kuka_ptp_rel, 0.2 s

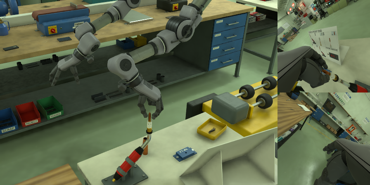R joints 50 -13 22 140 34 -139, 704 -47 1014, 13 -7 -99, 98 -15 14, 96, tips 15 -12 123, 26 105 124, 5 106 125, -16 106 122, -40 102 103. L joints 41 5 38 -19 -108 141, 506 400 1034, 0 0 -100, 83 -56 0, 15, tips 15 -32 124, 22 -62 125, 5 -62 125, -11 -40 66, -27 -38 60. Torso joints 714. Camera 1009 1249 1685, -41 -77 -49, -88 47 0

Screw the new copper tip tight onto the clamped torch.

L: GRIP(7.0)
L: SET_thumb({thumb_x 0.0, thumb_y -3.2, thumb_z -0.3})
L: SET_index({index_x 0.0, index_y 5.2, index_z -0.1})
L: SET_middle({middle_x 0.0, middle_y 4.8, middle_z 0.3})
